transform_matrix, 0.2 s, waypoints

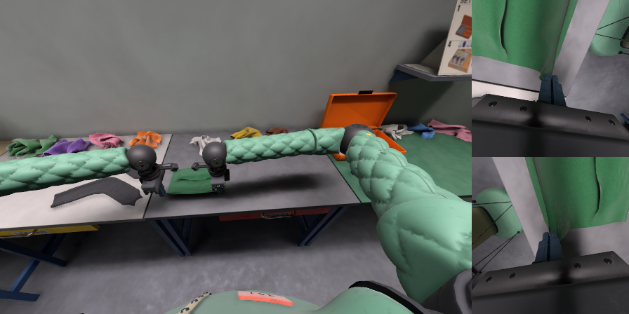R 535 30 867, 0 0 -100, 100 0 0, 2. L 538 272 866, -1 0 -100, -100 0 1, 2. Base. Head -5 44. Camera 144 -4 1440, 71 -6 -70, -9 -100 0
right matrix: 0.005 1.000 0.002 0.535 1.000 -0.005 0.000 0.030 0.000 0.002 -1.000 0.867; gripper: 0.002
left matrix: -0.004 -1.000 -0.006 0.538 -1.000 0.004 -0.004 0.272 0.005 0.006 -1.000 0.866; gripper: 0.002
base: 0.000 0.000 0.000
head: -0.088 0.767

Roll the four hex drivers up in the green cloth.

right matrix: 0.005 1.000 0.002 0.552 1.000 -0.005 -0.002 0.028 -0.002 0.002 -1.000 0.889; gripper: 0.000
left matrix: -0.003 -1.000 -0.006 0.557 -1.000 0.003 -0.003 0.271 0.003 0.006 -1.000 0.889; gripper: 0.000
